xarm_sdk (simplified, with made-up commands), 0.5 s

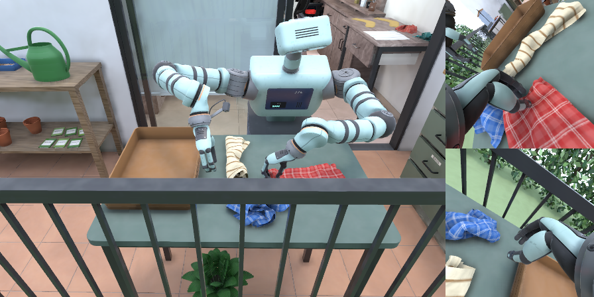R 635 -289 947, 2 25 -97, 100 -8 0, 26, tips 13 20 105, 18 59 106, 4 59 105. L 571 -101 846, 0 -2 -100, -4 100 -2, 16, tips 14 -25 105, 18 -53 106, 4 -53 105. Base. Camera 1272 -225 1468, -81 -5 -59, -4 100 -2
right.set_servo_cartesian([635.5, -289.5, 946.7, -179.7, -14.8, 85.2])
right.set_gripper_position(273)
right.move_thumb(12.7, 20.3, 104.5)
right.move_index(17.7, 58.8, 105.6)
right.move_middle(3.6, 58.7, 105.1)
left.set_servo_cartesian([571.0, -100.9, 845.5, -178.7, -0.2, -177.9])
left.set_gripper_position(165)
left.move_thumb(13.7, -24.8, 105.0)
left.move_index(17.8, -53.5, 105.7)
left.move_middle(3.5, -52.6, 105.2)
base.move(0.0, 0.0, 0.0)

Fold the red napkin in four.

right.set_servo_cartesian([635.5, -289.6, 946.6, -179.7, -14.8, 85.2])
right.set_gripper_position(275)
right.move_thumb(12.9, 20.2, 104.5)
right.move_index(17.7, 58.7, 105.6)
right.move_middle(3.5, 59.1, 104.7)
left.set_servo_cartesian([570.9, -104.1, 845.4, -178.7, -0.2, -177.9])
left.set_gripper_position(306)
left.move_thumb(12.6, -19.9, 104.8)
left.move_index(17.8, -59.7, 105.7)
left.move_middle(3.5, -58.7, 105.2)
base.move(0.2, 0.2, 0.0)
